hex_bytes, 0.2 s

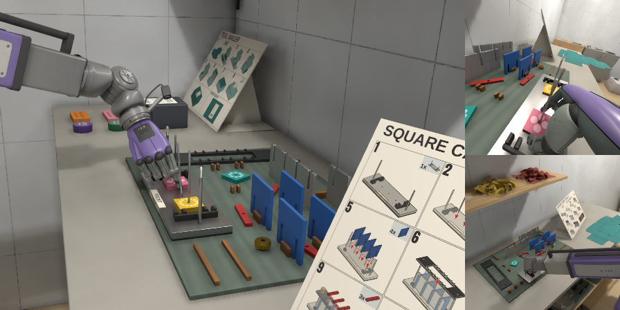R -102 388 992, 40 91 13, 33 -1 -94, 24, tips 16 15 122, 15 75 123, 7 33 70, -8 28 64, -18 31 56. Base. Camera 1229, 1 32 95, 100 -4 0

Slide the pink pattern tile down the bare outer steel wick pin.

800800800800800800BA77FC7F28017FF81580180080080080080080080C7FF80C800800800
